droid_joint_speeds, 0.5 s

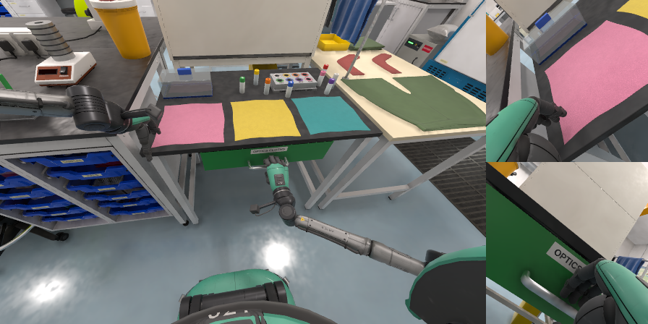R joints 17 43 -55 101 -70 -52 113, 528 -174 715, 76 -1 -65, 65 -1 76, 32, tips 15 23 125, 21 70 125, 4 70 125, -12 71 122, -27 73 109. L joints -41 135 32 112 63 -39 79, 556 215 873, 0 0 -100, -100 0 0, 96, tips 15 12 123, 21 -106 124, 4 -106 125, -13 -107 122, -28 -104 102. Torso joints 208. Base. Head -8 42. Camera 154 -12 1249, 61 -10 -78, -14 -99 2

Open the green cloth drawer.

[0.00, 0.00, 0.00, 0.00, 0.00, 0.00, 0.00, 0.83, 0.000, 0.018, 0.000, 0.000, -0.016, 0.000, 0.000, -0.016, 0.000, 0.000, -0.016, 0.000, 0.000, -0.016, 0.000, 0.00, 0.00, 0.00, 0.00, 0.00, 0.00, 0.00, 0.00, 0.000, 0.000, 0.000, 0.000, 0.000, 0.000, 0.000, 0.000, 0.000, 0.000, 0.000, 0.000, 0.000, 0.000, 0.000, 0.000, 0.000, 0.000, 0.000, 0.00, 0.00]
